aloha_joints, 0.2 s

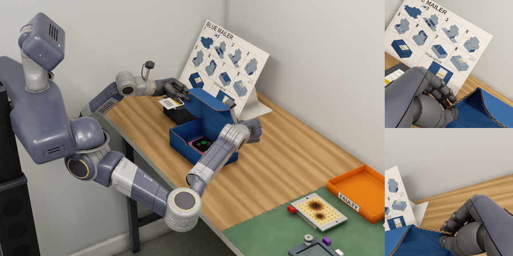R joints 54 76 -78 82 92 -35 52, 646 -156 173, 19 84 -50, 98 -22 0, 1, tips 15 36 125, 21 51 126, 4 54 126, -12 56 122, -28 55 109. L joints 30 38 -45 110 10 -69 92, 601 113 169, 58 -66 -47, -75 -66 0, 4, tips 15 -37 124, 21 -57 125, 4 -54 126, -13 -53 122, -28 -55 109. Torso joints 516. Base. Camera -377 -1495 1221, 45 72 -53, 85 -53 0
[0.524, 0.655, -0.780, 1.920, 0.176, -1.204, 1.609, 0.04, 0.015, -0.037, 0.124, 0.021, -0.057, 0.125, 0.004, -0.054, 0.126, -0.013, -0.053, 0.122, -0.028, -0.055, 0.109, 0.944, 1.321, -1.356, 1.440, 1.598, -0.614, 0.904, 0.01, 0.015, 0.036, 0.125, 0.021, 0.051, 0.126, 0.004, 0.054, 0.126, -0.012, 0.056, 0.122, -0.028, 0.055, 0.109, 0.516, 0.000, 0.000, 0.000]

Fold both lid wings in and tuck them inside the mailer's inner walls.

[0.524, 0.655, -0.780, 1.919, 0.177, -1.204, 1.608, 0.01, 0.015, -0.038, 0.124, 0.021, -0.057, 0.126, 0.004, -0.053, 0.125, -0.013, -0.050, 0.122, -0.028, -0.052, 0.109, 0.943, 1.321, -1.356, 1.439, 1.598, -0.614, 0.904, 0.00, 0.016, 0.045, 0.122, 0.020, 0.045, 0.124, 0.004, 0.053, 0.125, -0.012, 0.053, 0.121, -0.028, 0.049, 0.109, 0.516, 0.000, 0.000, 0.000]
